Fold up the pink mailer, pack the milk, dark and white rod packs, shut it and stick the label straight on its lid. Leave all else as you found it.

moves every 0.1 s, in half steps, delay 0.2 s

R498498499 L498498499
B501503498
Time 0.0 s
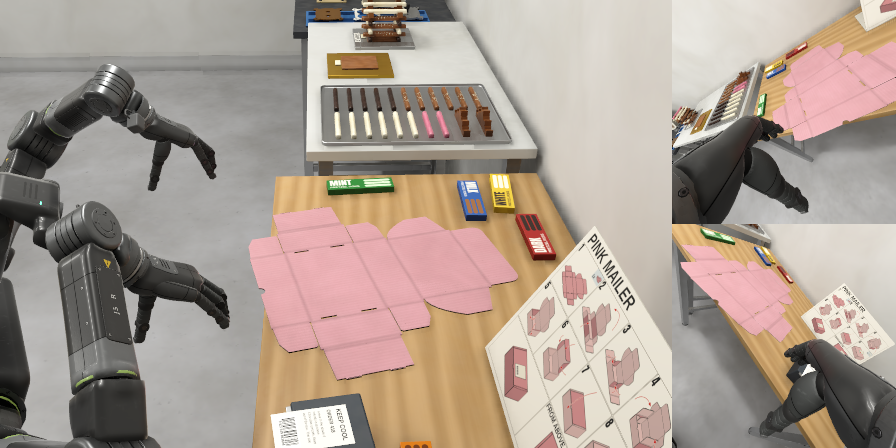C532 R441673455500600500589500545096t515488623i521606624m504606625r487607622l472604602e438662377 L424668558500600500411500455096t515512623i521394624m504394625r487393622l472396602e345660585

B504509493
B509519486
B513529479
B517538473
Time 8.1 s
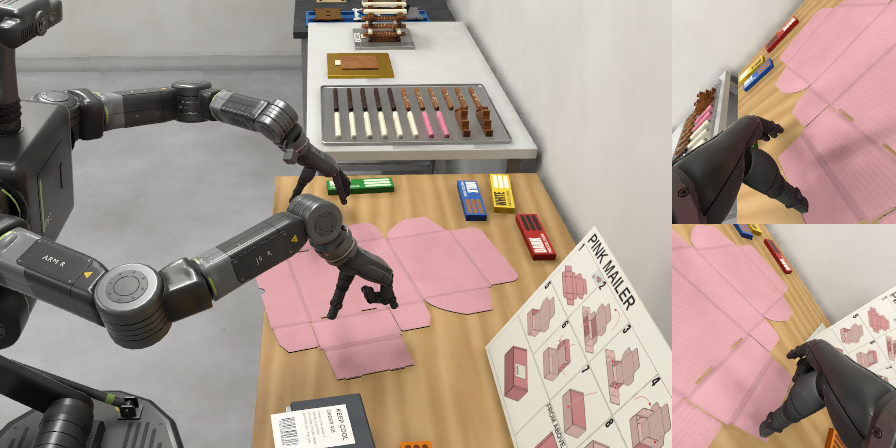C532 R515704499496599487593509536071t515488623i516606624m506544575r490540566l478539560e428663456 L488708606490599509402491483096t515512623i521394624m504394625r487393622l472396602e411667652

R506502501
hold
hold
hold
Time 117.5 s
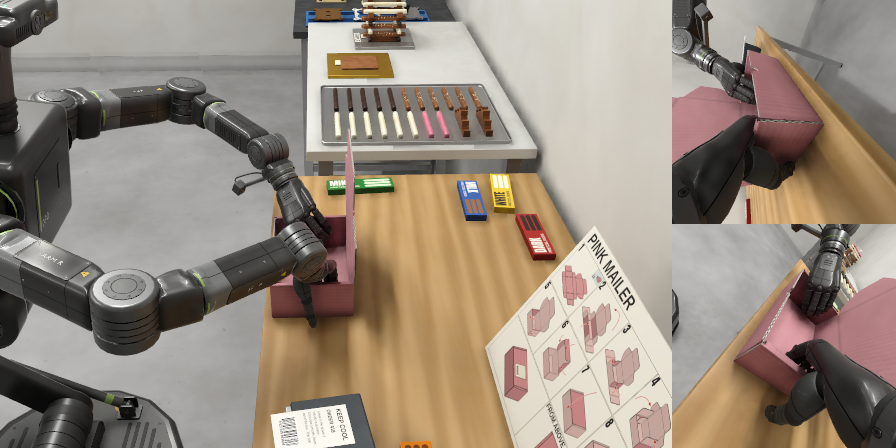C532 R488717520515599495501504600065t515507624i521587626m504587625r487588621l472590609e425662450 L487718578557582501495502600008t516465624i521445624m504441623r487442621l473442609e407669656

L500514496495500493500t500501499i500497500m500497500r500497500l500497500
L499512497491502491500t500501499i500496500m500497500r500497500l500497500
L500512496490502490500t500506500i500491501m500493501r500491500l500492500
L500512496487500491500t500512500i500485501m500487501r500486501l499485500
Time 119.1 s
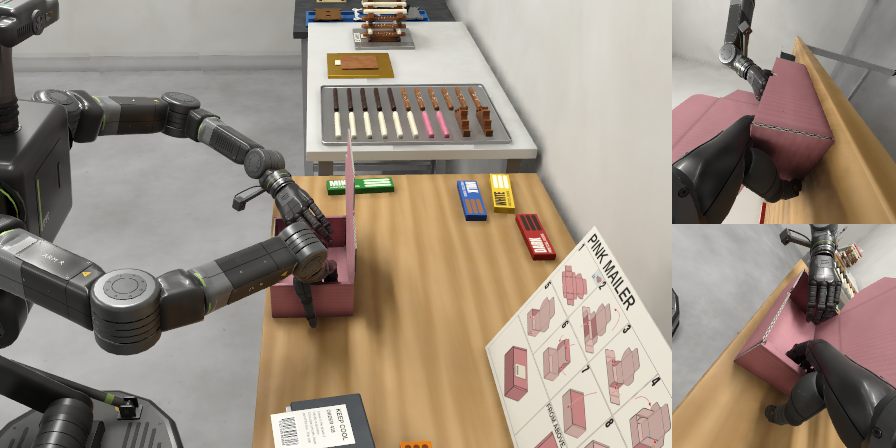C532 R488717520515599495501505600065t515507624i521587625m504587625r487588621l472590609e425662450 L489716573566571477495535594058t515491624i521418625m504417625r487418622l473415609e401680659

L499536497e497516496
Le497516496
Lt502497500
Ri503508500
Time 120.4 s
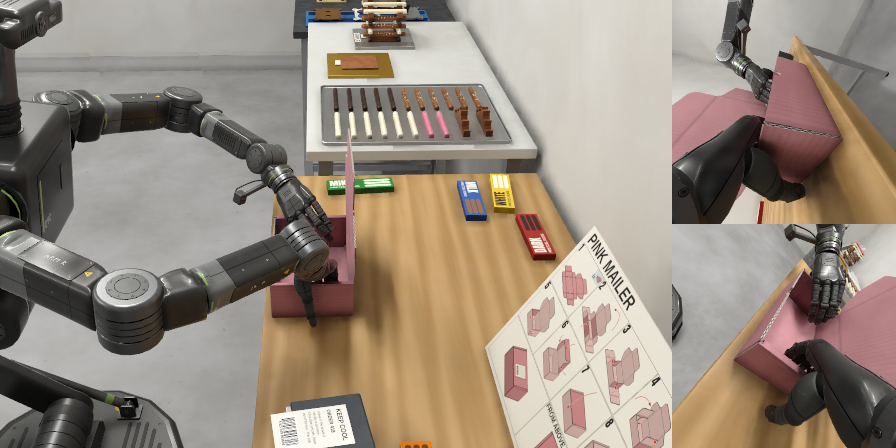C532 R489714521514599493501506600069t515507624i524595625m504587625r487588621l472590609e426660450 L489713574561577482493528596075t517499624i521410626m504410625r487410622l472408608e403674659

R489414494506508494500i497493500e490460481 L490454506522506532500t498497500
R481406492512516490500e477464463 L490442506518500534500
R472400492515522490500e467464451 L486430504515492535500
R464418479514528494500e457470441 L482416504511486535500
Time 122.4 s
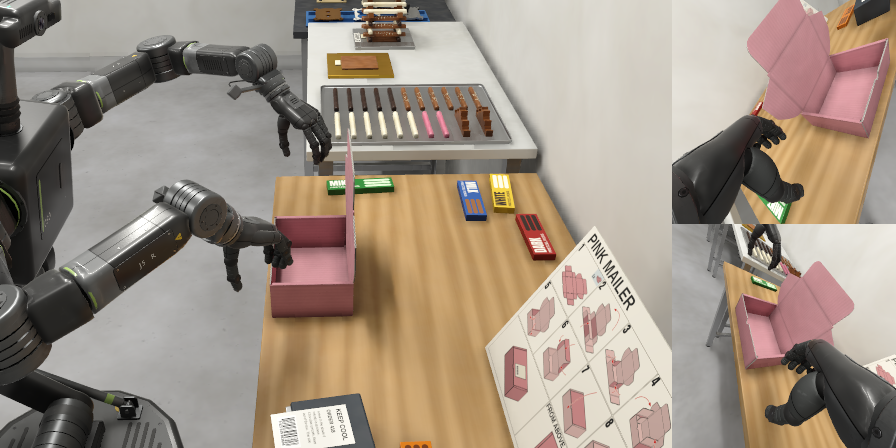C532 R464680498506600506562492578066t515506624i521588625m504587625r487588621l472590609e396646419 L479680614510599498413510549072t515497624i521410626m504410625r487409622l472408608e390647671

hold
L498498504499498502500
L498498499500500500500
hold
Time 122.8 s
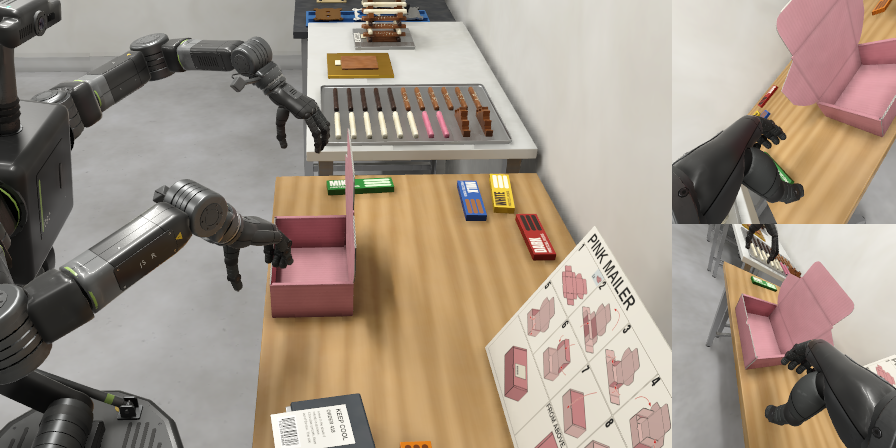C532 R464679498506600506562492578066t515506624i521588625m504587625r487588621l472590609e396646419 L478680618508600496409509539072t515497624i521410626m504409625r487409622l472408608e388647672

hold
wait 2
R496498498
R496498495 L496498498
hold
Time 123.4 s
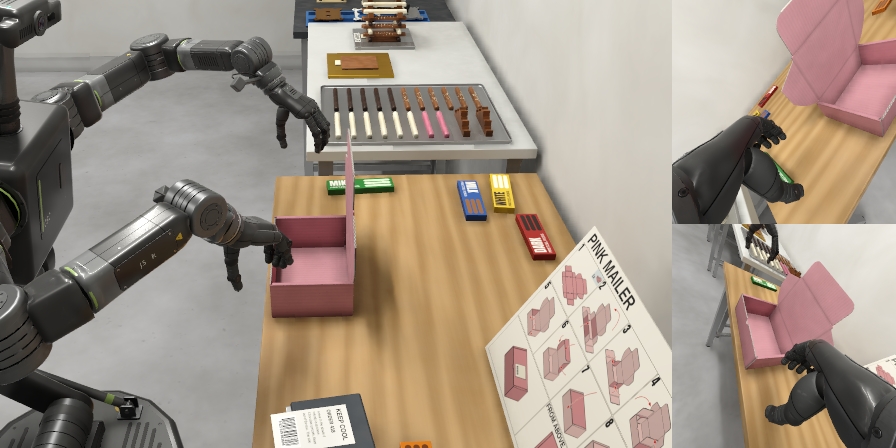C532 R464680498506600506562492578066t515506624i521588625m504587625r487588621l472590609e396646419 L478680618508600497409509539072t515497624i521410626m504409625r487409622l472408608e388647672

hold
hold
B501501498
B507506492
B517514481
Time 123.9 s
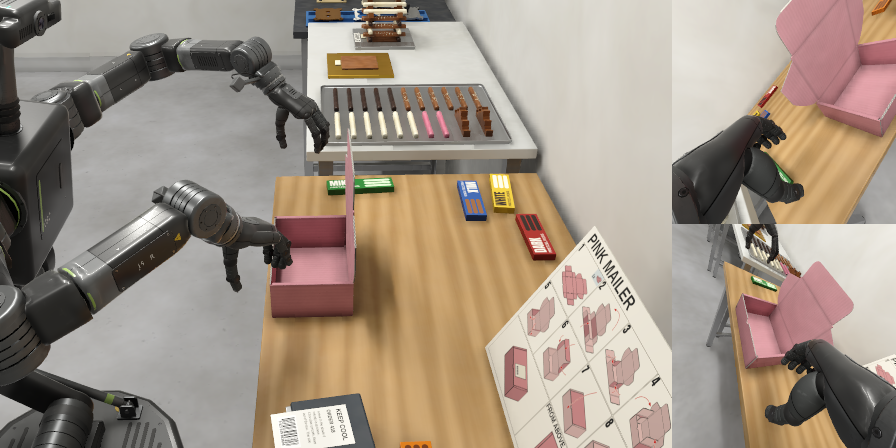C532 R464679498506600506562492578066t515506624i521588625m504587625r487588621l472590609e395646419 L478680618508600497409509539072t515497624i521410626m504410625r487409622l472408608e388647672

B528523469
L508506506 B537530458
B545536451
R504500502 B549540446
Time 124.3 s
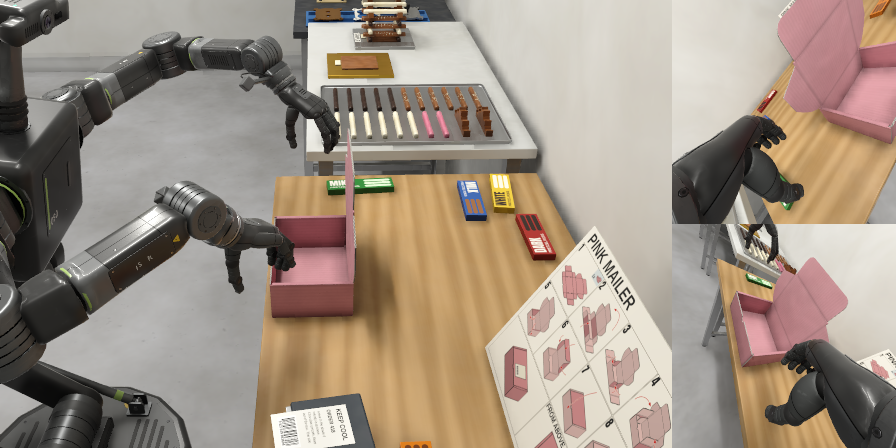C532 R468679496507600506567491574066t515506624i521588625m504587625r487588621l472590609e395646423 L490679615509600496411509545072t515497624i521410626m504410625r487409622l472408608e408647676

B551540444
B549539445
B545535450
B539531457
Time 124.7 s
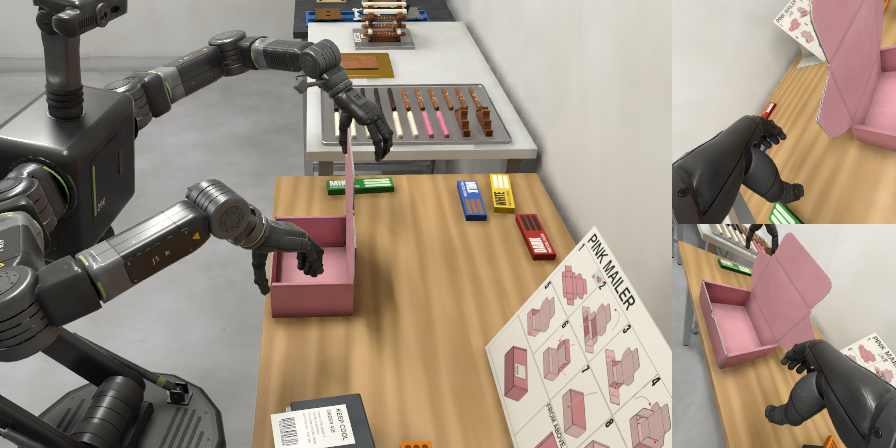C532 R480680493507600504577492563066t515506624i521588625m504587625r487588621l472590609e396646432 L521680608507600495419509559072t515497624i521410626m504409625r487409622l472408608e449647680

B531525465
B520517476
B509508489
hold
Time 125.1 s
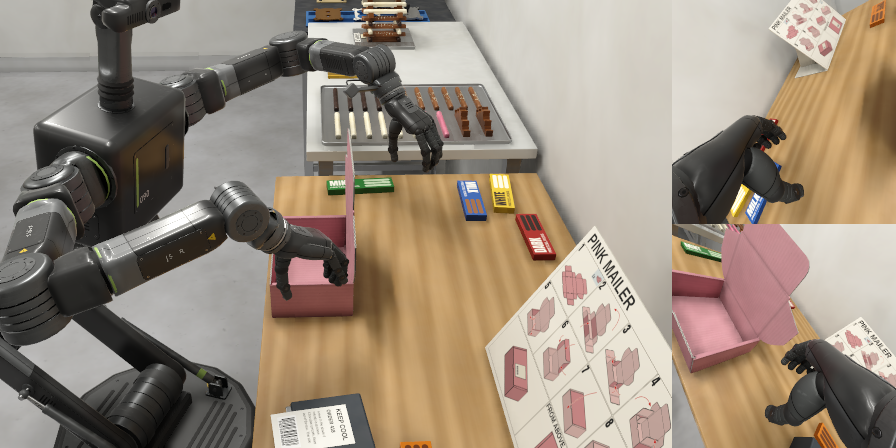C532 R489680489507600504584492553066t515506624i521588625m504587625r487588621l472590609e397646438 L543680598506600494427509568072t515497624i521410626m504409625r487409622l472408608e476647679

hold
hold
hold
hold
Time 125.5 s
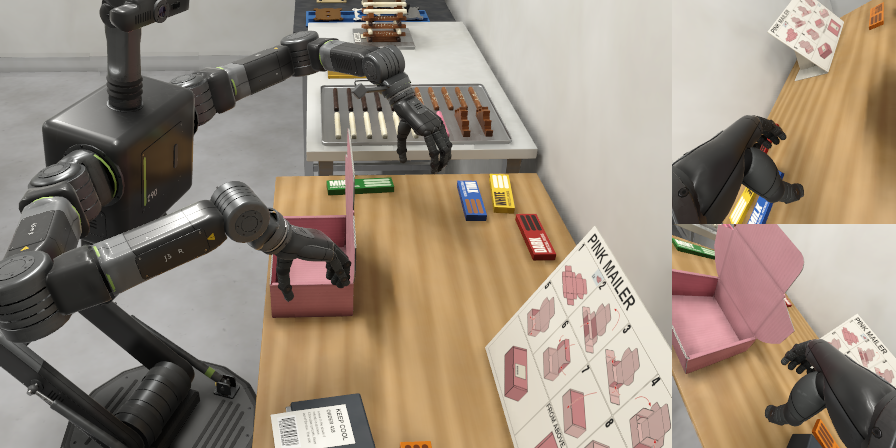C532 R488679488508600504585491552066t515506624i521588625m504587625r487588621l472590609e397646438 L543679597507600494428509568072t515497624i521410626m504409625r487409622l472408608e477647679

hold
hold
hold
hold
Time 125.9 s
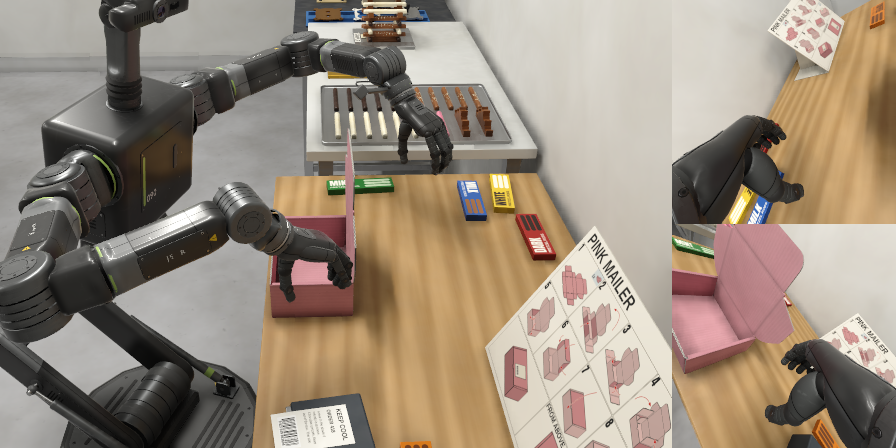C532 R489680489507600504585492552066t515506624i521588625m504587625r487588621l472590609e397646438 L544680597507600494428509568072t515497624i521410626m504409625r487409622l472408608e477647679

hold
L521512520501486503500
L545526540501472503500
L560534552503462504500
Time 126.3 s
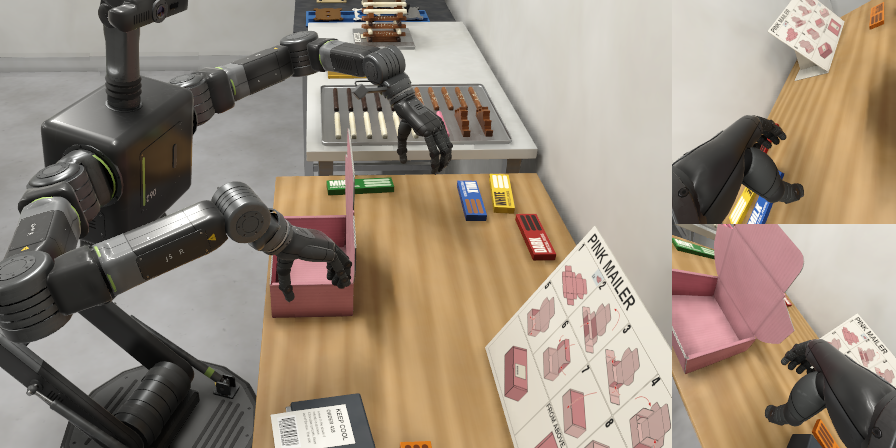C532 R489680489508600504585492552066t515506624i521588625m504587625r487588621l472590609e397646438 L544680597507600494427509568072t515497624i521410626m504409625r487409622l472408608e477647679

L562534553501462503500
L560534552503462504500
L559534552503462504500
L559534552503462504500
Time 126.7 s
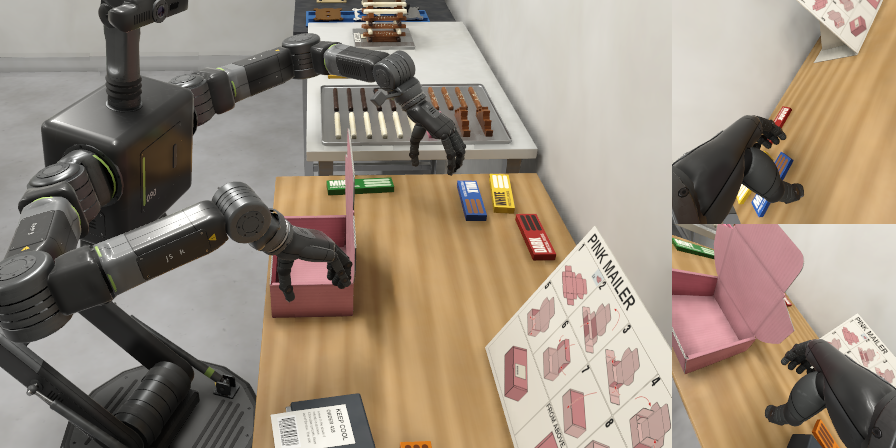C532 R489680489508600504585492552066t515506624i521588625m504587625r487588621l472590609e397646438 L555686607505600496413506549072t515497624i521410626m504409625r487409622l472408608e478649678

L560534552501462503500e518502478
L560534552501464503500e520498475
L560532552501464503500e522502471
L560532550503462504500
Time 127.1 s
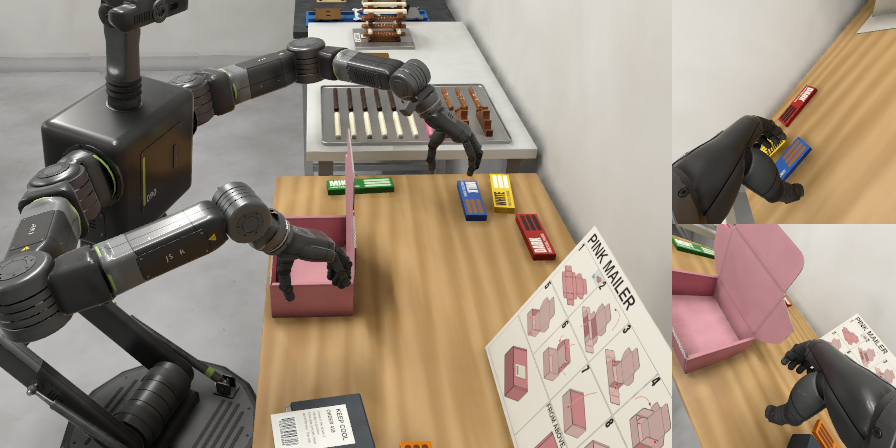C532 R489680489508600504585492552066t515506624i521588625m504587625r487588621l472590609e397646438 L567694617502600498403503525072t515497624i521410626m504409625r487409622l472408608e481650674

L556532548503464504500
L537520533502476501500
hold
hold
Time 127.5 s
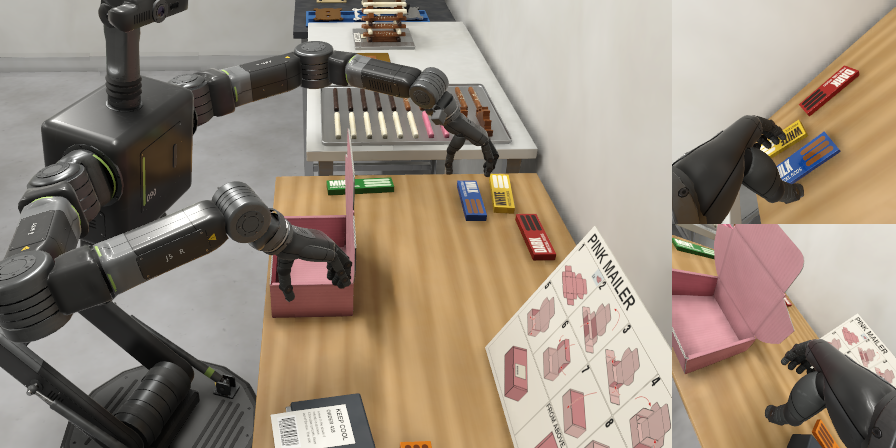C532 R489680489508600504585492552066t515506624i521588625m504587625r487588621l472590609e397646438 L578700627500600500400500502072t515497624i521410626m504409625r487409622l472408608e486651668

hold
hold
L504526497t500495500i500504500m500505500r500505500l500506501
L509554496
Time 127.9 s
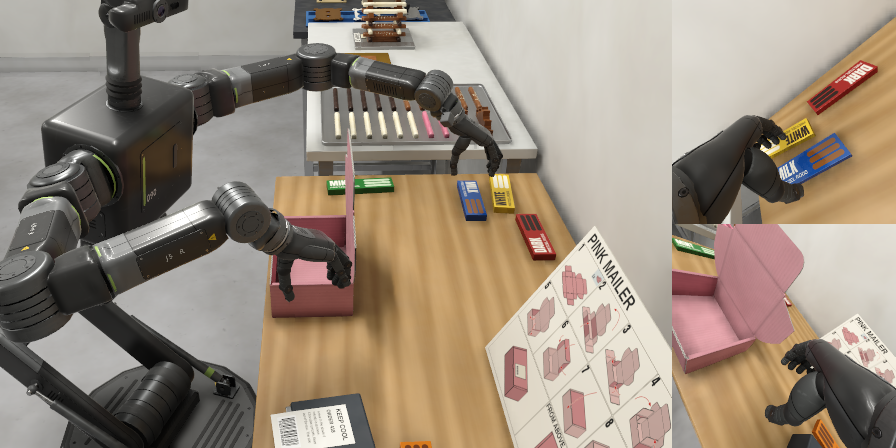C532 R489680489508600504585492552066t515506624i521588625m504587625r487588621l472590609e397646438 L579701628500600500400500500072t515497624i521410626m504409625r487409622l472408608e486652668

L508572498t500495500i500504500m500505500r500505500
L505566498t500497500i500501500m500501500
L501556498t500485499i500508500m500504499
L498542499t500498500i500501500m500501500
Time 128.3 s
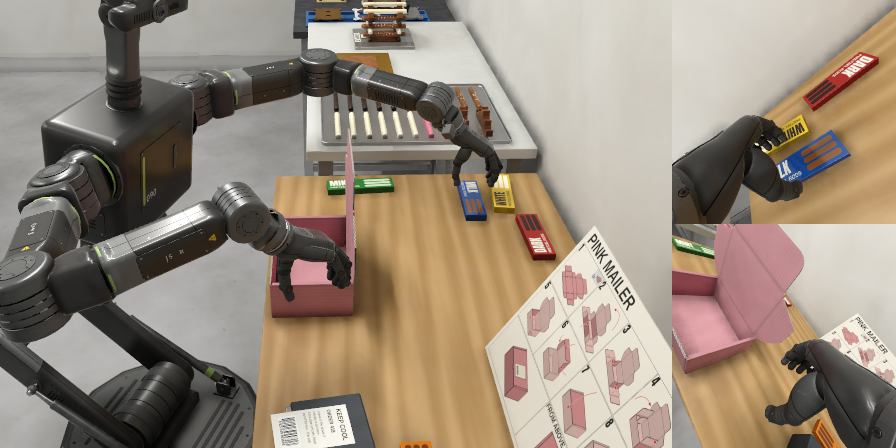C532 R489680489507600504585492552066t515506624i521588625m504587625r487588621l472590609e397646438 L581711627500600500400500500063t515492624i521414625m504415625r487415622l473414609e487656666

L497524501t500487499i500507500m500505500
Lt500506501i500498500m500500501
Lt500506500
Lm500498500
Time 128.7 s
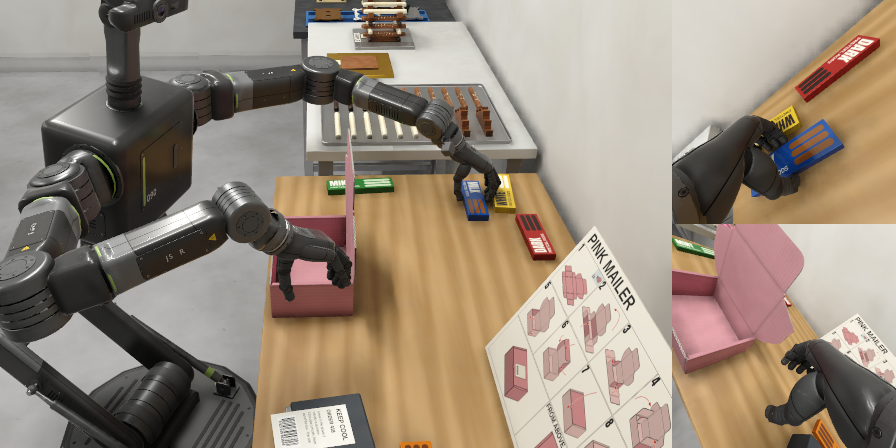C532 R489679489508600504585492552066t515506624i521588625m504587625r487588621l472590609e397646438 L581718627501600500400501500049t515482624i521419626m504417625r487415622l473414609e487659665

hold
Lt500495500i500505500m500505500r500505500l500506500
Li500505500
Lr500505500l500505500
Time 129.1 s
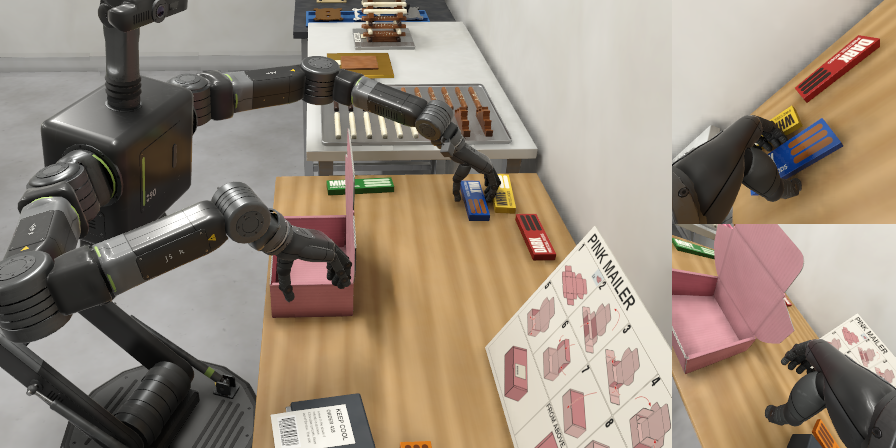C532 R489680489508600504585492552066t515506624i521588625m504587625r487588621l472590609e397646438 L581718627501600500400501500057t515489624i521417626m504417625r487416622l473415609e487659665

Lt500496500i500505500m500505500r500505500l500505500
Lt500496500i500505500m500505500r500505500l500505500
Li500505500m499500500r500505500l500505500
Lt500499500i500501500m499500500r500506500l500504500
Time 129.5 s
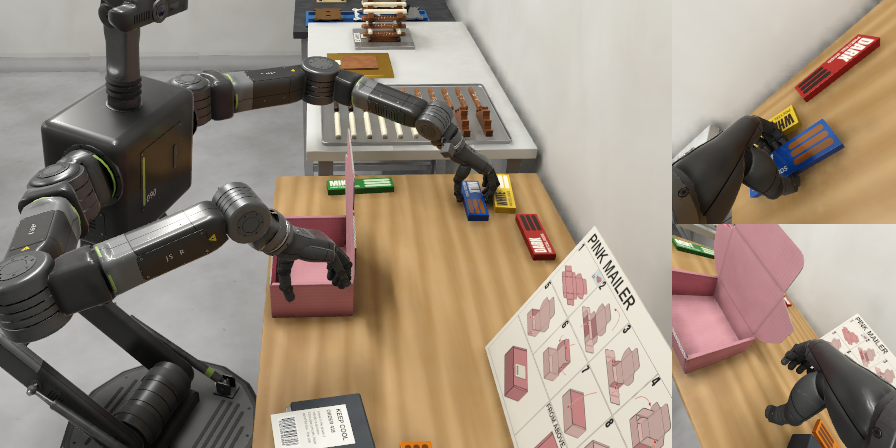C532 R489680489507600504585492552066t515506624i521588625m504587625r487588621l472590609e397646438 L581719627501600500400501500046t515484625i521423626m504423625r487422622l473422609e487659665

Lt500494499i500502499m500501499
Lt500492499i500503499r500501500
Lt500491499m501503500r500501500l500501500
L498490499i500504500m500502500
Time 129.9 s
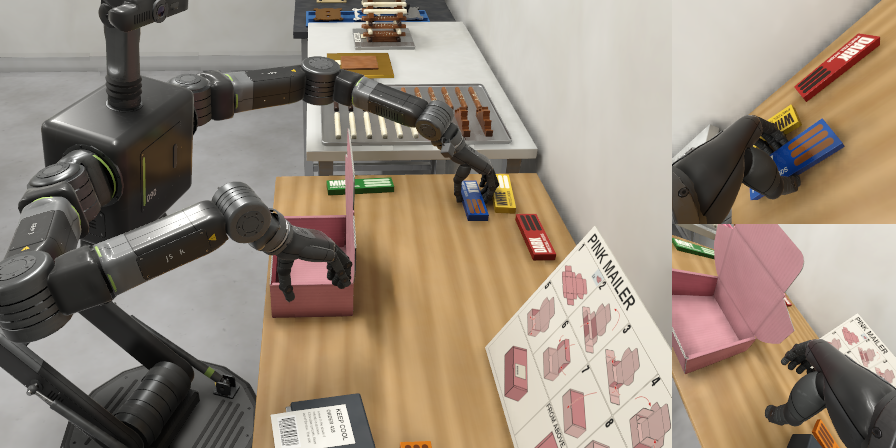C532 R489680489508600504585492552066t515506624i521588625m504587625r487588621l472590609e397646438 L581719627500600500400500500045t516484625i521424625m504424625r487426622l473427609e487659665

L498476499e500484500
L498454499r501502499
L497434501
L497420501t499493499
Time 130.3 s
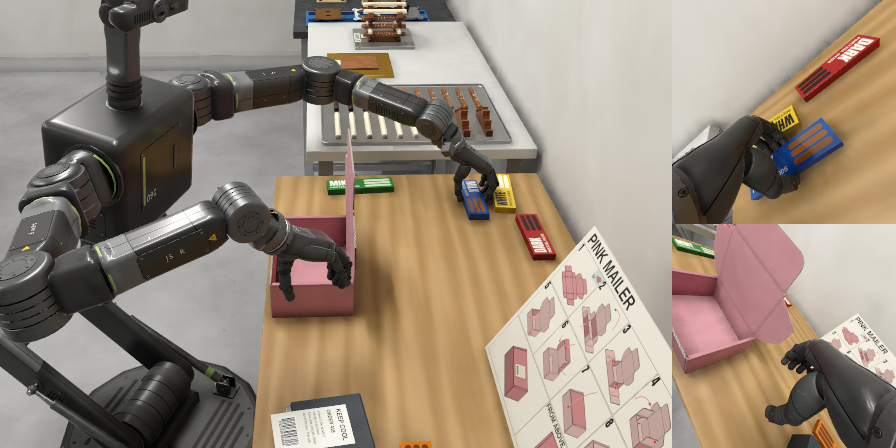C532 R489680489507600504585492552066t515506624i521588625m504587625r487588621l472590609e397646438 L581717627500600500400500500044t516483624i521424626m504424625r487425622l473427609e487657665

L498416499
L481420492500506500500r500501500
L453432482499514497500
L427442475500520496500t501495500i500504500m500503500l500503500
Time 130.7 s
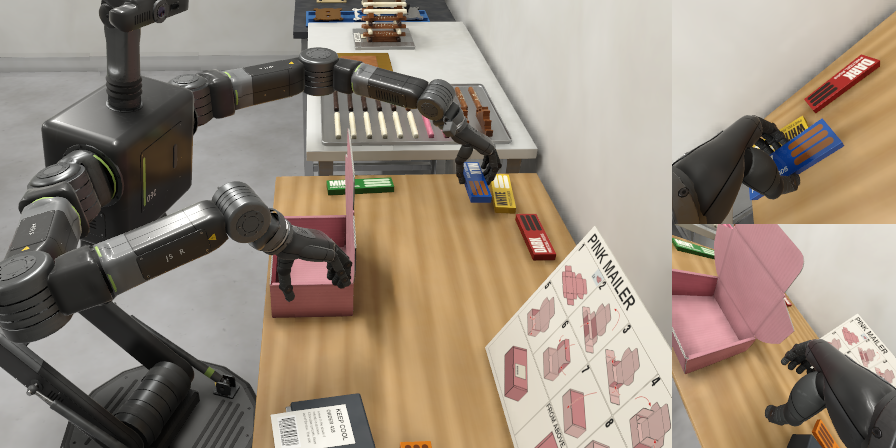C532 R489680489508600504585492552066t515506624i521588625m504587625r487588621l472590609e397646438 L580700627500600500400500501037t515479624i521427625m504426625r488426621l473427609e486652666

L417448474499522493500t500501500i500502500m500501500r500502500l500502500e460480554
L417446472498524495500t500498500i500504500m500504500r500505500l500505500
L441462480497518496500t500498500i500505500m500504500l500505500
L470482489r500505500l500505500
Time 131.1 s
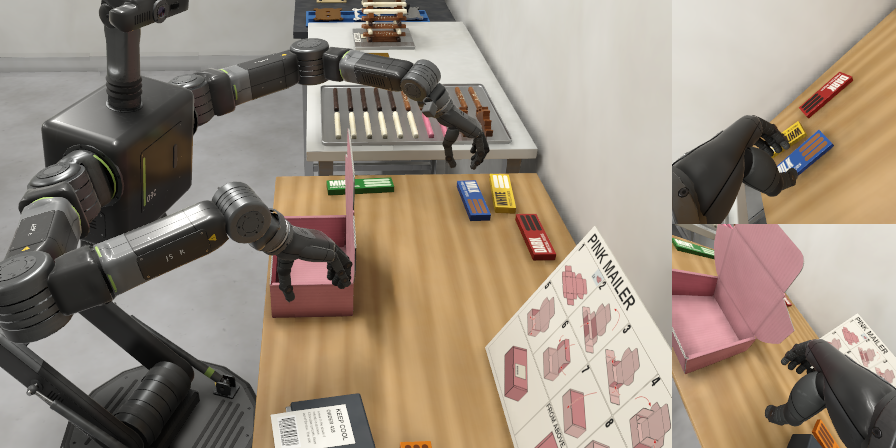C532 R489679489508600504585492552066t515506624i521588625m504587625r487588621l472590609e397646438 L568691622504600499401504513032t515476624i521430625m504427625r488427622l473429609e479648677

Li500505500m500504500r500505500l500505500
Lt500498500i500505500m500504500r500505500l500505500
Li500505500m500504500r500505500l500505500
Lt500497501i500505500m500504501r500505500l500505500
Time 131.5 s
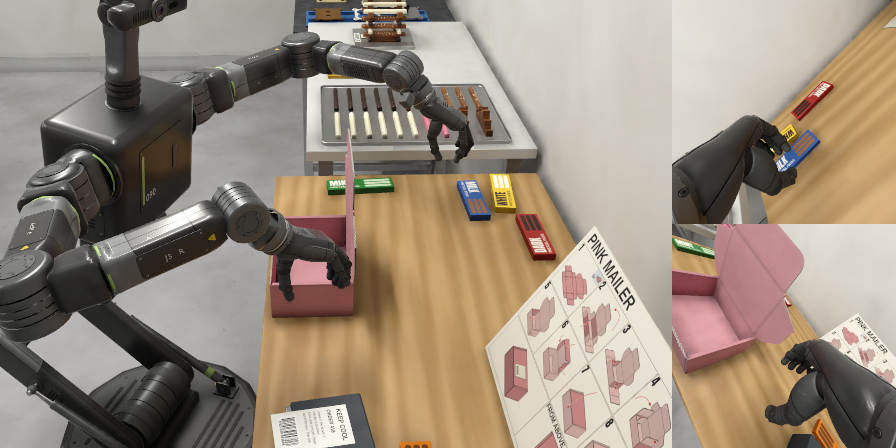C532 R489680489507600504585492552066t515506624i521588625m504587625r487588621l472590609e397646438 L563688620505600498402505519025t515474624i521436625m504432625r488434622l473436609e477648678

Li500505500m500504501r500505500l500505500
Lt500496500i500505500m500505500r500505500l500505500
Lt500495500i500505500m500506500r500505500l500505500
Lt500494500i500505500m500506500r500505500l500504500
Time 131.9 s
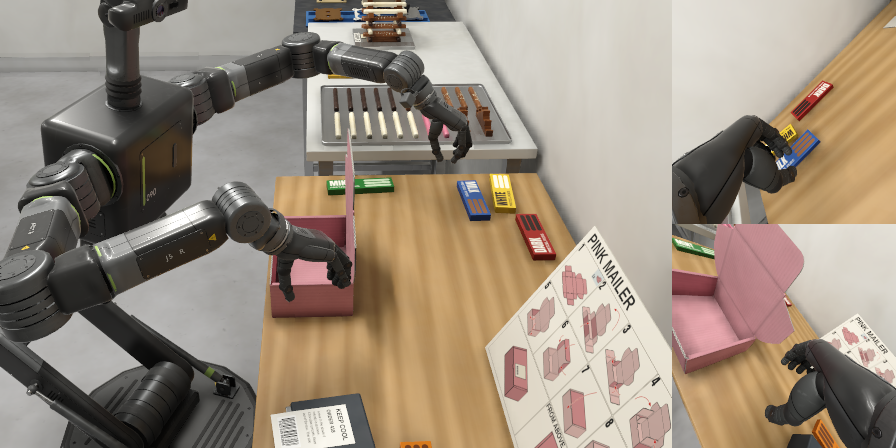C532 R489680489508600504585492552066t515506624i521588625m504587625r487588621l472590609e397646438 L563688620505600498402505519016t515471625i521442625m504437626r488440622l473442609e477648678

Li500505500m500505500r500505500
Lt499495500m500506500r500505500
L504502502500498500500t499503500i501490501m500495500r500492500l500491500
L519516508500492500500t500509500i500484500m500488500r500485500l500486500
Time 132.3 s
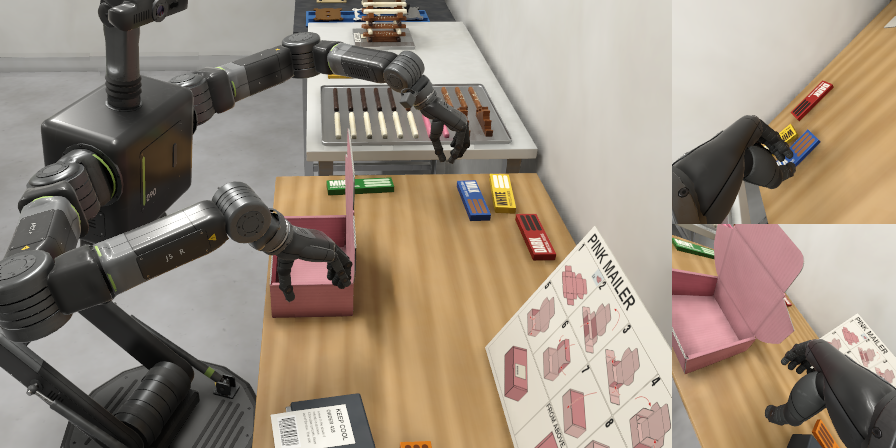C532 R489680489508600504585492552066t515506624i521588625m504587625r487588621l472590609e397646438 L563688620505600498402505519003t515465625i521448626m504445626r488447622l473447609e477648678

L535530512501486503500t500515500i500481500m500482500r500480500l500483500
L542538515501484503500t500517500i500482499m500482500r500481500l500482500
L543538514501484503500t500518500i500482500m500485500r500488500l500484500
L542538515501484503500m500488500r500488500l501488500
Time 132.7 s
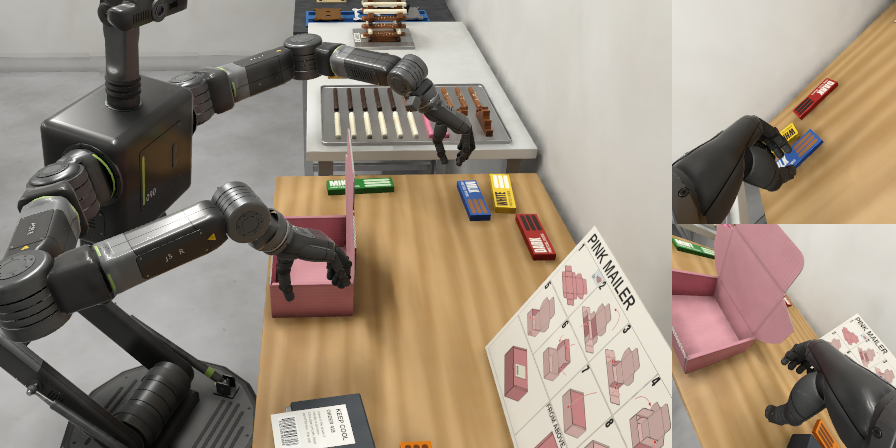C532 R489680489508600504585492552066t515506624i521588625m504587625r487588621l472590609e397646438 L568693622503600499401504512034t515477625i521429626m504429626r488427622l472428609e480649675

L542536515501484503500i500493500r500493500
L542536515501484503500l500495500
L536536512501484503500
L528536508502488501500
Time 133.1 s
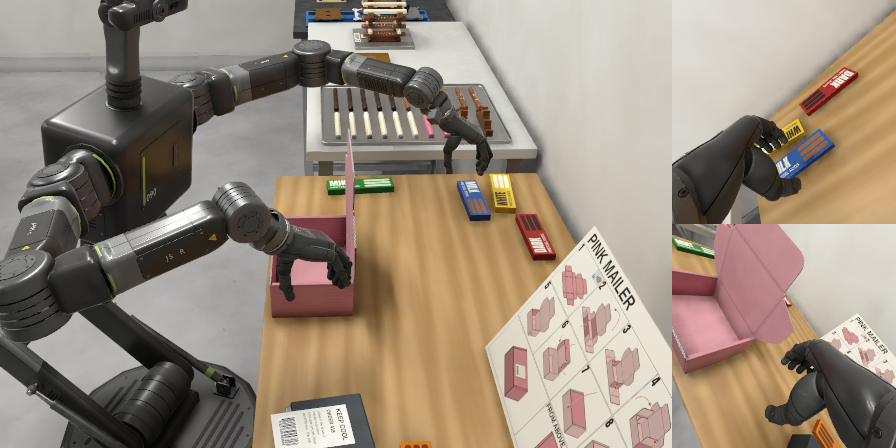C532 R489680489508600504585492552066t515506624i521588625m504587625r487588621l472590609e397646438 L576700625501600499400501502058t515490625i521417626m504417626r488416622l473416609e485652669

L517536507502492501500
L507536504
L501530503
hold
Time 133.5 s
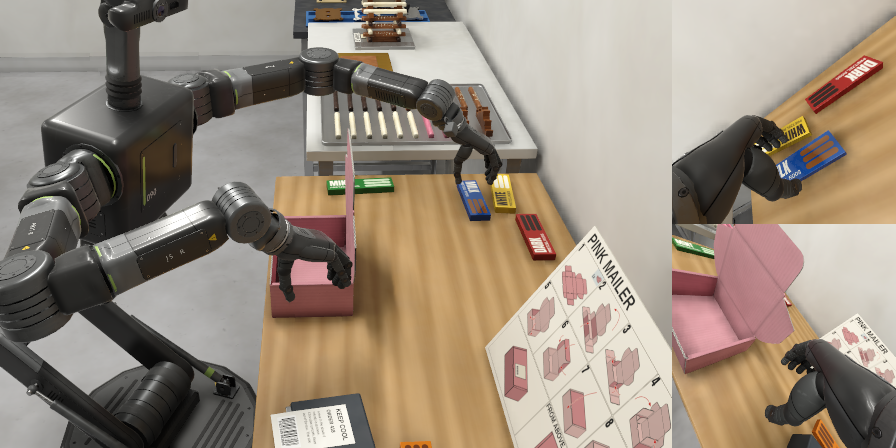C532 R489680489508600504585492552066t515506624i521588625m504587625r487588621l472590609e397646438 L581707626500600500400500495059t515490625i521417626m504417626r488416622l473414609e488655665

L497510501
L498522499e503502495
L498536499
L500538500
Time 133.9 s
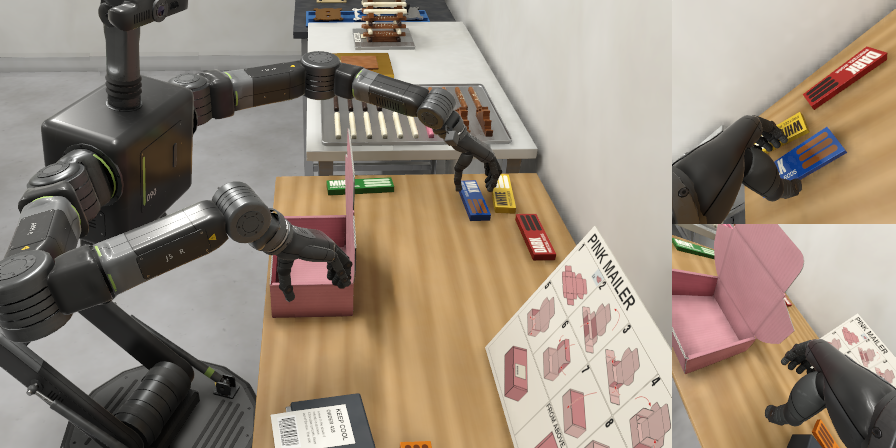C532 R489680489508600504585492552066t515506624i521588625m504587625r487588621l472590609e397646438 L581711627500600500400500495059t515490625i521417626m504417626r488416622l473414610e488656664

L499530502
L497516501
hold
Lm500499500
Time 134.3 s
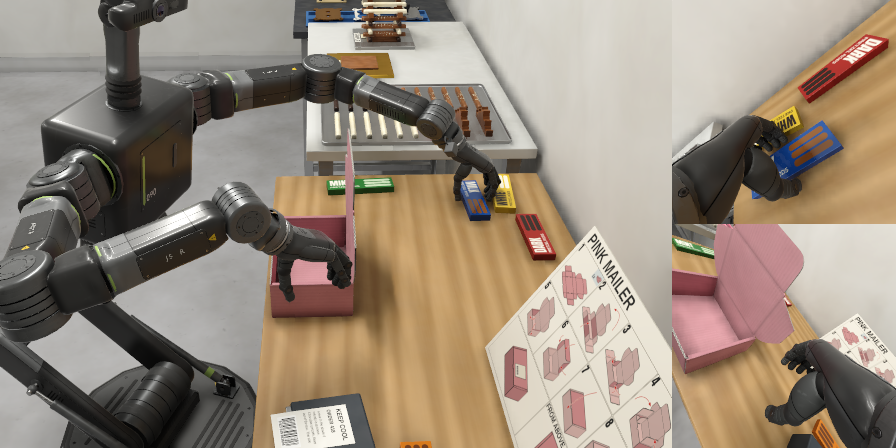C532 R489680489508600504585492552066t515506624i521588625m504587625r487588621l472590609e397646438 L581718627500600500400500495059t515490625i521417626m504417626r488416622l473414610e488658664

hold
Lt500498500i500501500m500502500r500502500
Lt500495500i500504500m500505500r500505500l500504500
hold
Lt500496500i500504500m500505500r500505500
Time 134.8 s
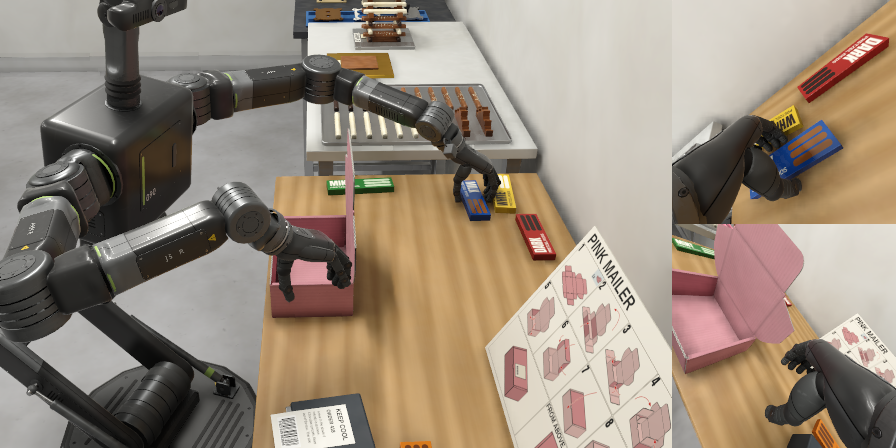C532 R489680489508600504585492552066t515506624i521588625m504587625r487588621l472590609e397646438 L581718627501600500400501495056t515489625i521418626m504417625r488418622l473415610e488658664

Lt500496500i500505500m500505500r500505500l500503500
Lt500496500i500505500m500505500r500505500l500503500
Lt500496500i500506500m500505500r500505500l500503500
Lt500501500i500506500m501500500r500506500l500503500
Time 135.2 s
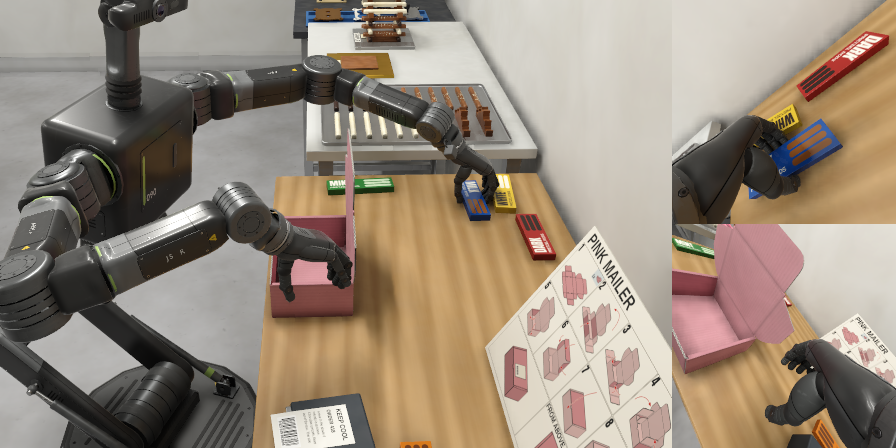C532 R489680489507600504585492552066t515506624i521588625m504587625r487588621l472590609e397646438 L581719627500600500400500495046t515485625i521424626m504424626r488424622l473420610e488658664

Lt500497499i500502499m500501499r500501500l500507500
Lt500491499i500503499m500501499r500501499l500507500
Lt500486498i500503499m500503499r500501499
Lt500488499
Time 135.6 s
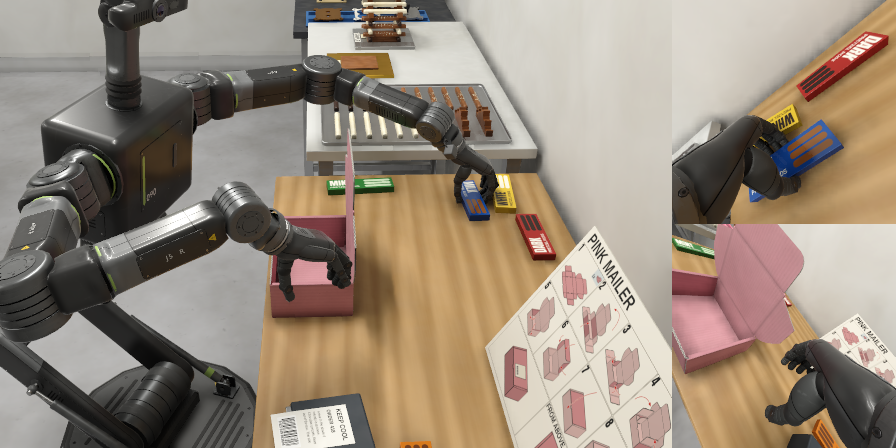C532 R489680489508600504585492552066t515506624i521588625m504587625r487588621l472590609e397646438 L581719627500600500400500495044t516485624i521425625m504425625r487426622l473427610e488658664

Li500506499m500504499r500501500l500502500
hold
hold
hold
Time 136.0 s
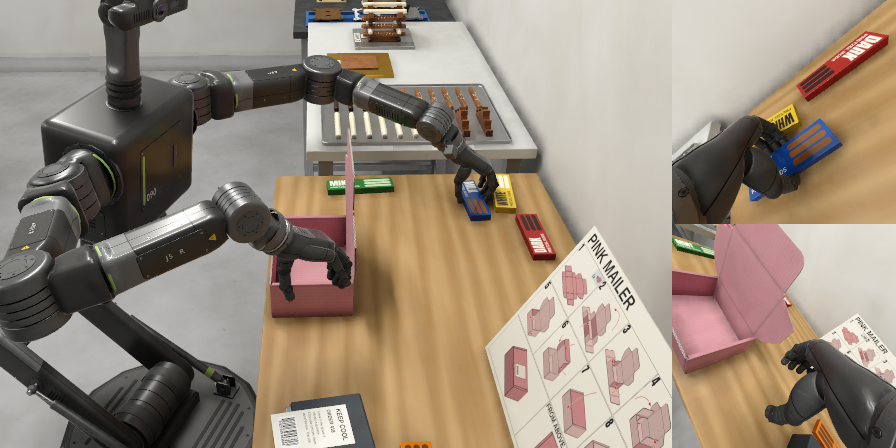C532 R489680489508600504585492552066t515506624i521588625m504587625r487588621l472590609e397646438 L581719627500600500400500495043t516484625i521425625m504425625r487426622l473429610e488658664

hold
hold
L498494499
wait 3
L497484501
L497466501
